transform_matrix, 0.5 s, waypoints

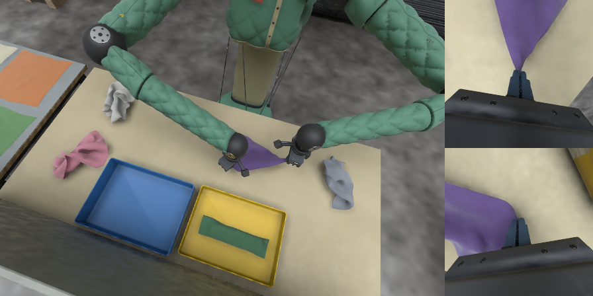R 702 61 14, 0 0 -100, 87 -49 0, 2. L 617 283 64, 0 0 -100, -100 1 0, 2. Base. Camera 988 84 847, -39 -9 -92, -31 95 4
right matrix: 0.495 0.869 -0.002 0.702 0.869 -0.495 0.004 0.061 0.002 -0.004 -1.000 0.014; gripper: 0.002
left matrix: -0.008 -1.000 0.000 0.617 -1.000 0.008 0.002 0.283 -0.002 0.000 -1.000 0.064; gripper: 0.002
base: 0.000 0.000 0.000

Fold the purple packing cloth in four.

right matrix: 0.510 0.860 -0.002 0.702 0.860 -0.510 -0.003 0.055 -0.004 0.000 -1.000 0.031; gripper: 0.000
left matrix: -0.060 -0.998 -0.002 0.620 -0.998 0.060 0.000 0.278 0.000 0.002 -1.000 0.081; gripper: 0.000
